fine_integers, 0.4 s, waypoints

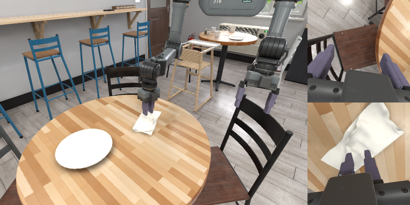R 436 -344 838, 1 -6 -100, 78 -62 5, 24. L 519 70 970, 29 -12 -95, -2 -99 11, 94. Base. Camera 1142 -162 1330, -83 -18 -52, -21 98 0
43610,-34384,83786,27709,13435,-234,2364,51912,7016,97039,29922,-111,4435,9400,0,0,0

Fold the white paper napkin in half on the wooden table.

42516,-36301,83137,24263,19672,-50,2364,51903,7019,97037,29918,-109,4432,9400,-4,-10,-2
